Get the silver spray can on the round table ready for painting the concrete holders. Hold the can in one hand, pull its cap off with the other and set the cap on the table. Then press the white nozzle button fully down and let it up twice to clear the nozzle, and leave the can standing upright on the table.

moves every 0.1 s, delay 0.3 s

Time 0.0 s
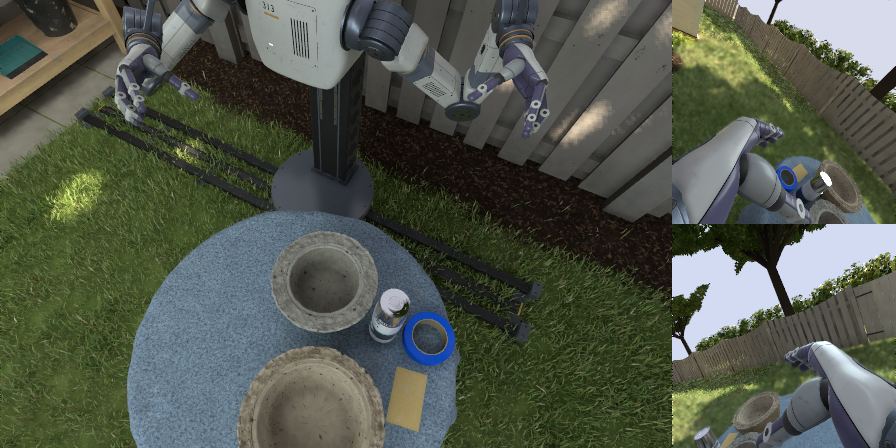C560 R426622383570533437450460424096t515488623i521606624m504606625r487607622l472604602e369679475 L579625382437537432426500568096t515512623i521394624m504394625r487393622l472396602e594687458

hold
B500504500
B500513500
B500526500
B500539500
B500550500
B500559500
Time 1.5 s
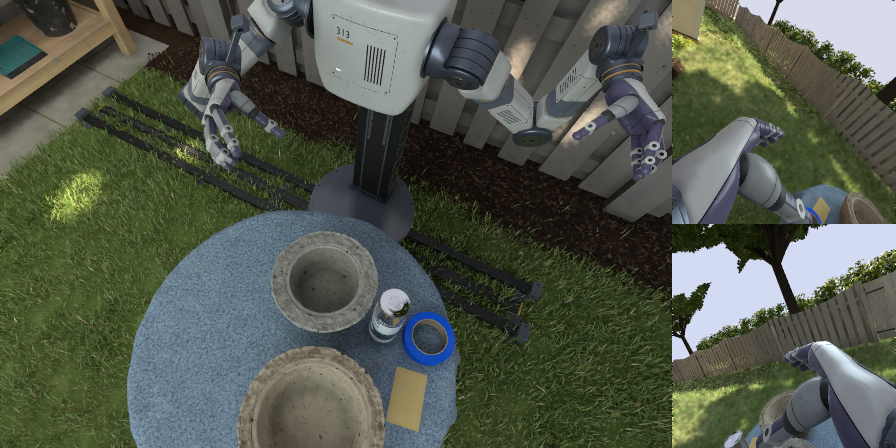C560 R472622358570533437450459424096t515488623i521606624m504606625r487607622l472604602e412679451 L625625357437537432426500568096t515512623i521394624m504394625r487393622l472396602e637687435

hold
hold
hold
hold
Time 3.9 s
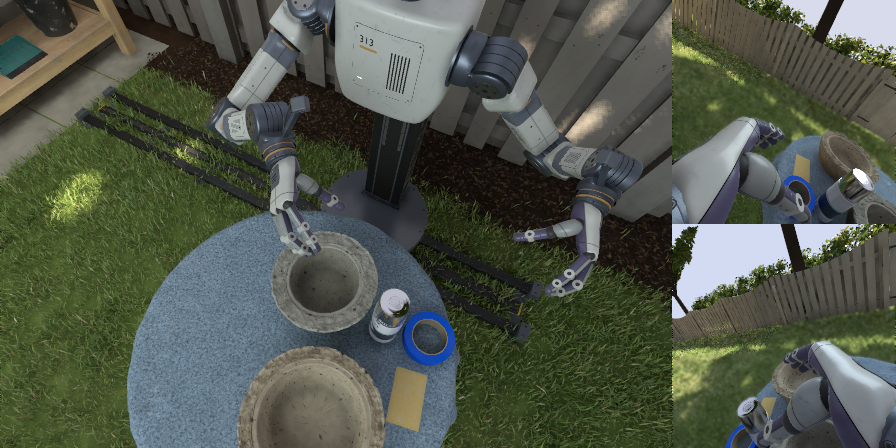C560 R499644332573550454458480411095t515492624i521602625m504603625r488603622l472602604e435679428 L594657320416549475473503596096t515508624i521398625m504398625r488397622l472398604e645692415

R515520480507498501500t500503501i500504499 L454528479501514496500t500494502i500504501m500502501
R514519482506498501500t500508501i500502499m500497500r500499500e502485486 L455528480501514496500t500500499i500500499m500502500r500501500l500501500
R513517484506498501500t499500500i500505498m500499500l500501500e496479487 L455527482501514496500t500495501i500503501m500502500l500501500
R509514486505499501500t500504500i500501499m500499500e495480489 L458524484501512496500t500503499i500499500r500501500
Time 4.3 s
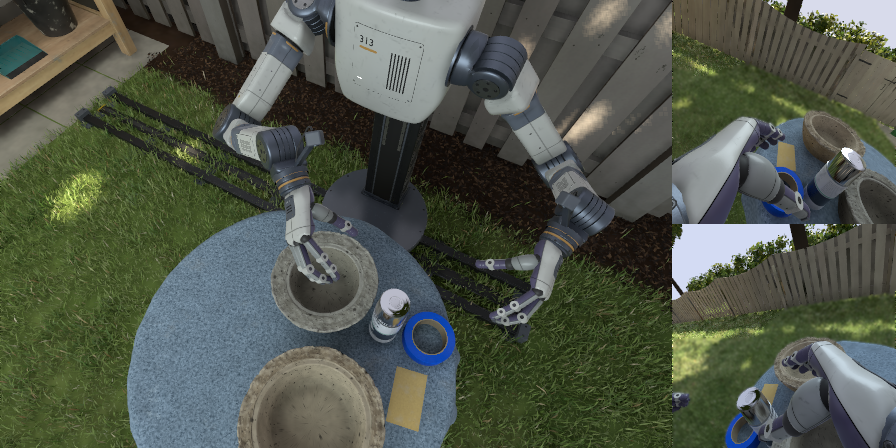C560 R506655322574557464462491408087t515496625i521596627m504600625r488601622l472599605e441678420 L574671311416555496496503600091t515506625i521400626m504399625r488399622l472400605e646690402

R508511489504499501500t500493498i500500499m500501500e501488491 L468518488501509497500t500503499i500499500
R506508492503499501500t500495499i500499500e504494493 L478513492500506498500
R504505496e503498496 L489506496500503499500
hold
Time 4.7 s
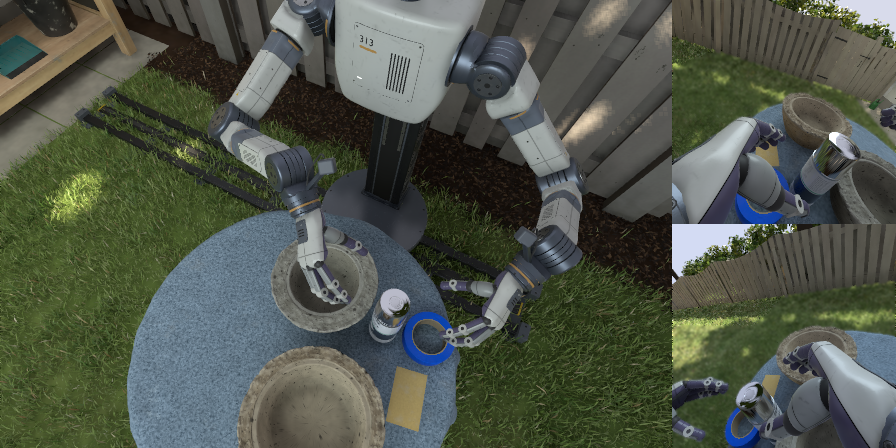C560 R511661316574560471465498406085t515500625i521600625m504599625r488600622l472600605e441671415 L556682304420559512515500599087t515504625i521402626m504401625r488400622l472401605e642687387

L500500500500500500500
hold
hold
R506504498t500504501i500498501m500499500r500498500l500499501 L494504500t500496501i500501500m500501500r500501500l500500501
R512510495t500510502i500495501m500497500r500496500l500497501 L486510502t500490502i500504501m500502500r500503500l500502502
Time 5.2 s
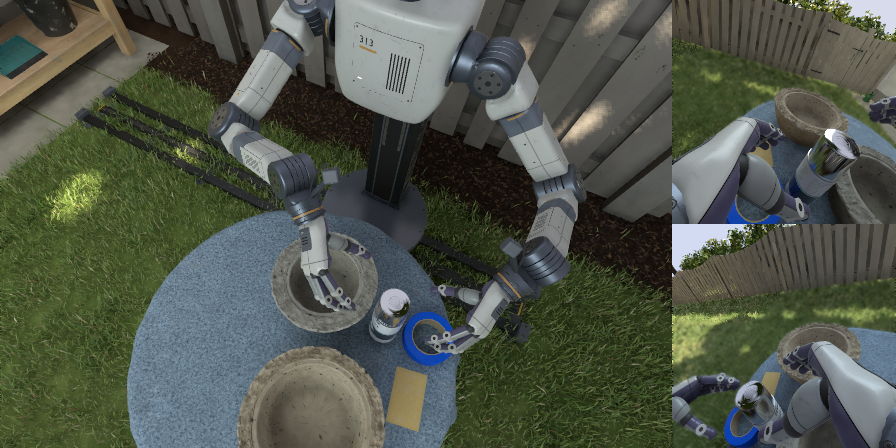C560 R512663314574561473465500406090t515494624i521599625m504600625r488600622l472600605e442669413 L552684303421560516520500598090t515506624i521401626m504401625r488400622l472401604e640687382

R519517491t500506501i500497500m500498500r500497500 L478516503t500494501i500502500m500501500r500503500
R523521489t501516501i500492501m500495500r500496500l500497501 L473519504t500485501i500507501m500504500r500504500l500504502
R526522489t500498498i500499499m500497500 L471521504t500502499i500502499r500503500
R524520490t500498500i500499500r500497500l499501500 L472520504t500502500i500500499m500501500r500504500l500502501
R520517491t500512499i500492500m500494500 L476517504t500488499i500507500m500505500
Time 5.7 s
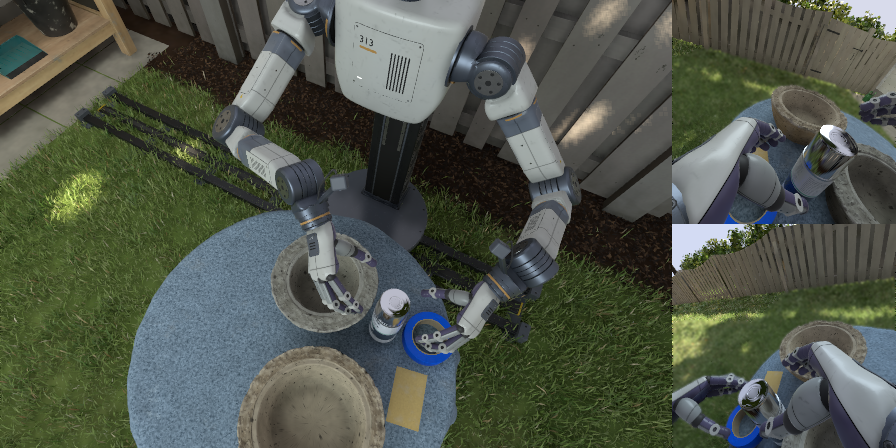C560 R517667312574562473466500406080t515501626i521595626m504598625r488597622l473595607e445671412 L547688304421560516520500598081t515499626i521403626m504402625r488402621l472403606e637689382

R517514493t500502500i500499500m500498500r500495500l499499500 L480514503t500501499i500504500r500505500l500504502
R514511495t501515499i500493500m500496500l500498501 L485511503i500504500m500505500r500505500l500504502
R511509497t500496499i500504499m500495500r500495500l500496501 L488509502t500510499i500497499m500505500r500505500l500504501
R506506498t500492499i500504499r500495500l500492501 L494505501m500505500r500505500l501506501
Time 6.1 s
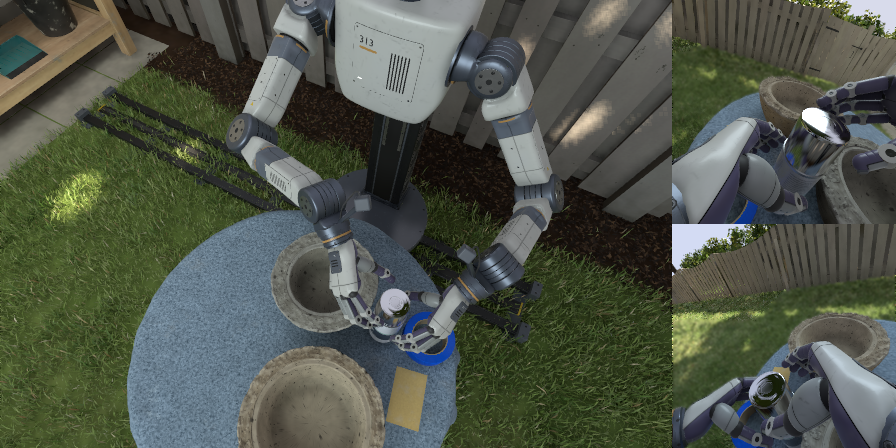C560 R526675308574562473466500406072t515505626i521591626m504593625r488594622l472593608e453674408 L535696306421560516520500598074t515495626i521407626m504406625r488407621l472406607e630694382

Rm500495500r500495500l500493501 Li500498500m500505500r500505500l500503500
Rm500495500r500495500l500495500 Lm500505500r500505500l500500499
Rm500495500r500495500l500495500 Lm500505500r500505500
Rm500495500r500495500 Lt500499500i500501500m500501500r500501500l499498498
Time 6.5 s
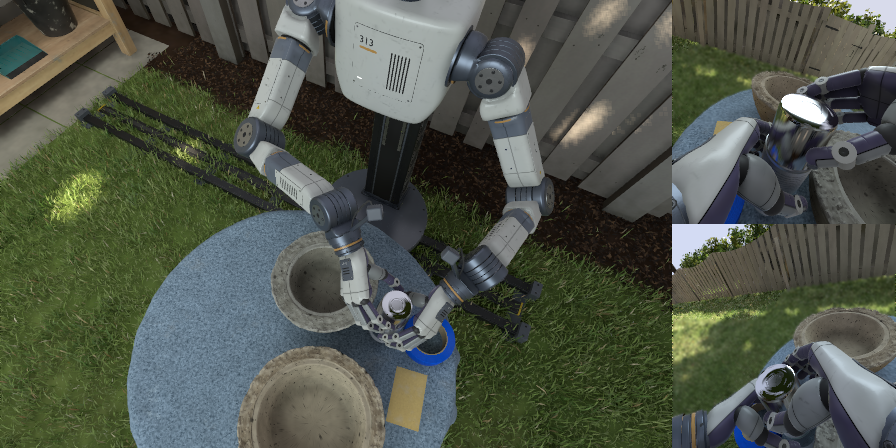C560 R531679307574562473466500406062t516512625i521589626m504588625r488589622l472590609e457675407 L531699306421560516520500598073t515498625i521410625m504412625r488412621l473412610e626697382

Rm500495500r500495500l500495500 Lt501480500i500510500m500504499
Rm500495500r500495500l500495500 Lt502463496i500519499m500508498
Rm500495500r500495500l500495500 Lt503455491i499523498m500512497
Rt500517500i500491501m500495499r500502500l500505500 Lt502460491m500514497r500507499
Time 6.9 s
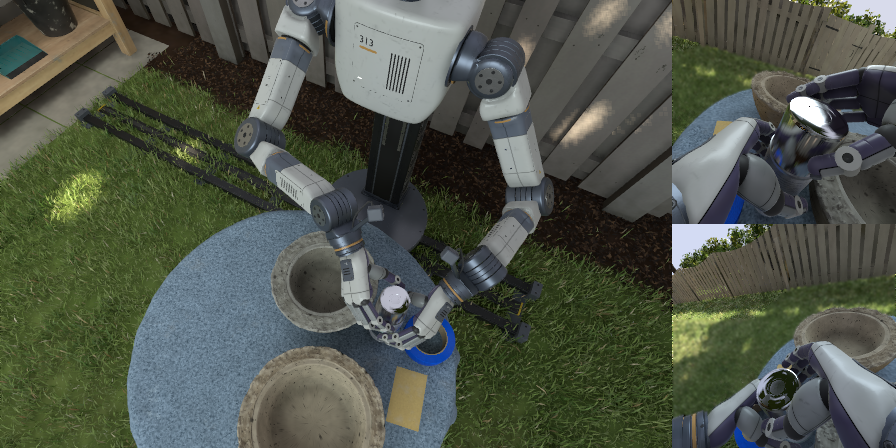C560 R531679306574561473465500406069t515503625i521593625m504581625r488581622l472580609e457675407 L531699306421560516520500598072t515499625i521409625m504417626r488418621l473416611e626697382

Rt502534496i500481500m500491497 Lt503456487i499523496m500522496l500507500
Rt503546489i500475498m500487496 Lr500508500
Rt502539490m500483495r500494499
Rt502542487i499478496m501473494r500491499l500493500
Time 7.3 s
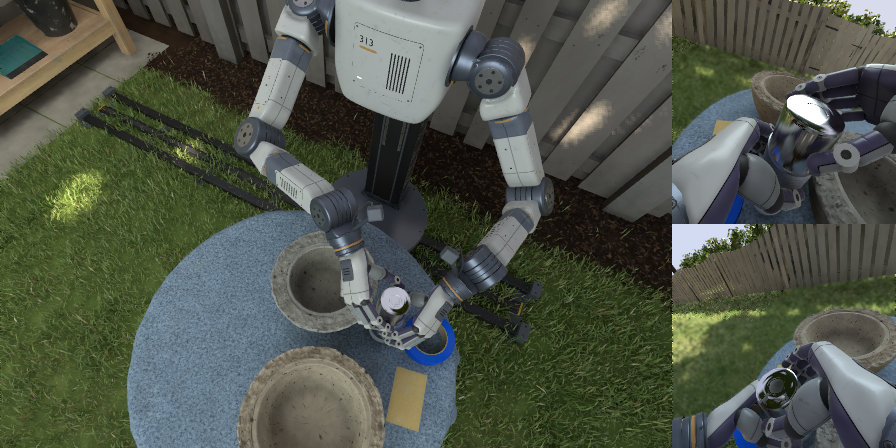C560 R531679306574562473465500406064t515506625i521591625m504580626r488577622l472577609e457675407 L530699307421560516520500598057t515489625i521418625m504416625r488417621l472415609e626697382

Rl500492500
Rm501473493r500491499
Rt502543486m501474493
Lt500456487r501507499
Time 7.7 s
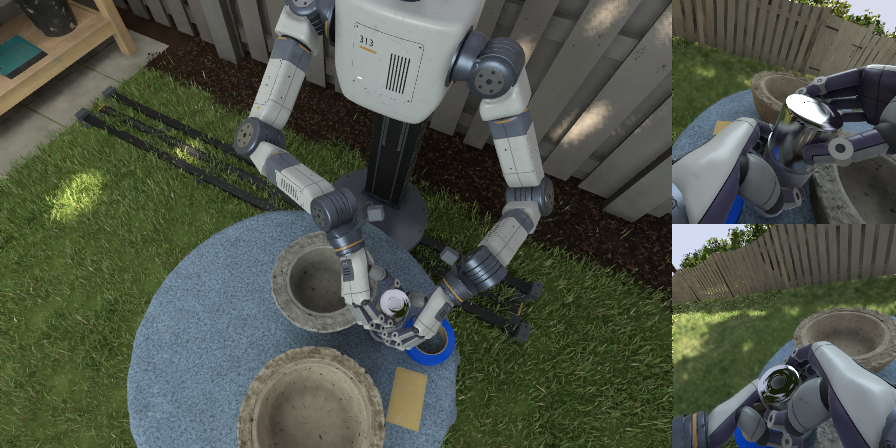C560 R531679306574562473466500406053t516514625i521580626m504583626r488580622l472581609e457675407 L530700306422560516520500598057t517489625i520418625m503416626r487418622l472422609e626697382

R500497501
R500492501
R500487500e494488496
R500482500500500499500e492484494
R500476501
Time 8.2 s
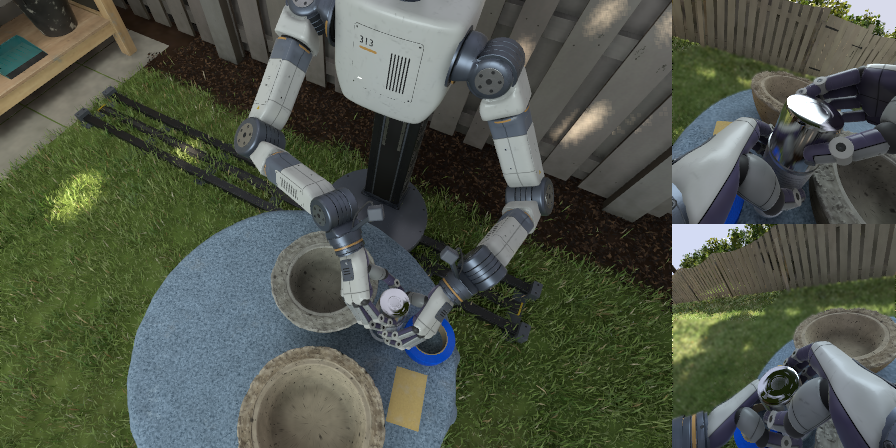C560 R531679306574562472465499406052t516513625i521579626m504581626r487578622l472574609e457675407 L530699306421560515520500598057t516490625i520419625m503417626r487418622l472422609e626697382

R499476501t500544486r501492499
R499473500
R500477500
R500484500 Lt499456487m502521495
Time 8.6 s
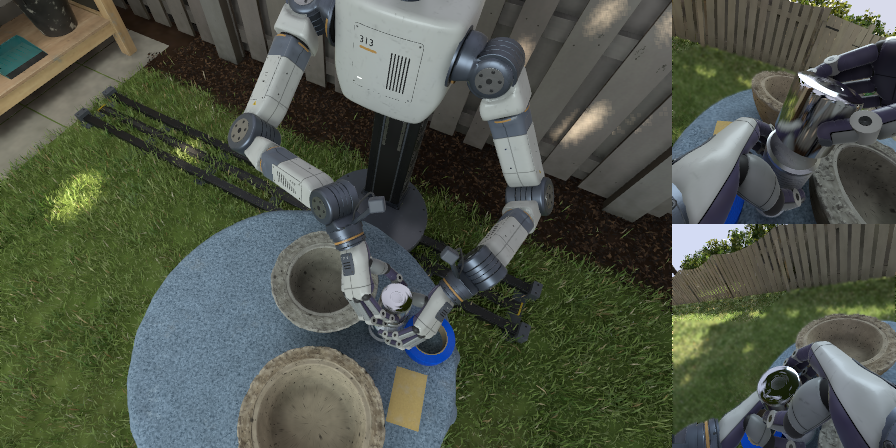C560 R531671306574561472465500406052t517513625i520579626m504581626r487578622l472574609e455670405 L531699306421560515520500598057t516490624i520419625m503417626r487419621l472422609e626697382

hold
R500498500
Rt498544486i500481496m501476493r501492498
hold
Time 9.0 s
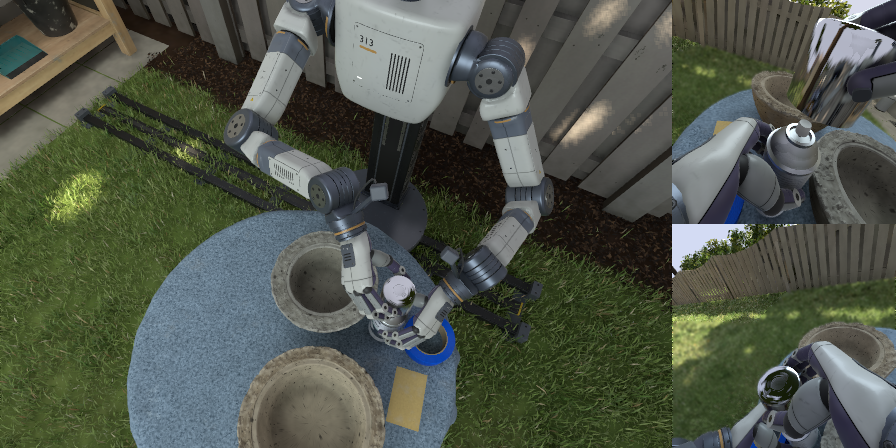C560 R531663306574561472465500406052t517512625i520579626m504580626r487577622l472574609e454665403 L531699306421560516520500598057t516490624i520419625m504417626r487419621l472422609e626697382

R498500500
R490500499500501500500
R478500498500503500500
R462499497500506500500
